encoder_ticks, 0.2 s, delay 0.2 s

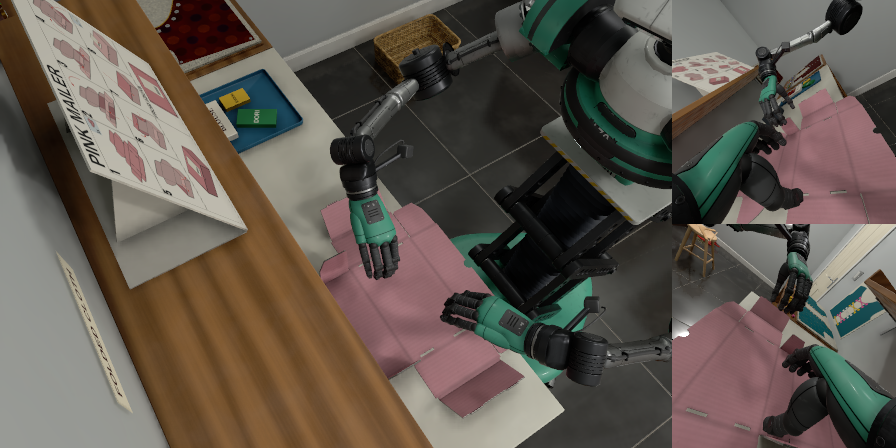R joints 51 31 -39 86 81 -77 -50, 529 -82 919, 4 10 -99, 14 99 10, 78, tips 15 1 124, 21 94 126, 4 94 125, -12 95 122, -28 94 107. L joints 18 29 -6 110 78 -76 -48, 467 129 934, 16 -35 -92, -32 86 -38, 69, tips 15 -6 124, 21 -89 126, 4 -91 125, -12 -90 121, -28 -95 107. Torso joints 274. Base. Camera 876 306 1884, -27 -43 -86, -86 52 1
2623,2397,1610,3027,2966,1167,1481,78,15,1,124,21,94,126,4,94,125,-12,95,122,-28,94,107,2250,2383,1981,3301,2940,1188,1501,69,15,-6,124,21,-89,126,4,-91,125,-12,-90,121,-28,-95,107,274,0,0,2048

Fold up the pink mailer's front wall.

2620,2357,1543,3025,2902,1171,1504,73,15,4,124,21,91,126,4,92,125,-13,91,122,-28,94,108,1892,2325,2148,3532,2996,1293,1417,47,15,-16,124,21,-78,126,4,-78,125,-12,-77,121,-27,-81,109,273,0,0,2048
